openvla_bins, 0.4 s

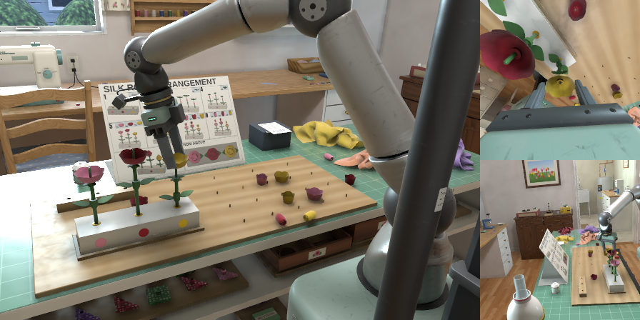R -143 -6 878, 23 91 35, 13 -38 92, 59. Camera 526, 3 -92 -39

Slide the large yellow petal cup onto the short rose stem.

128 140 133 128 128 128 131
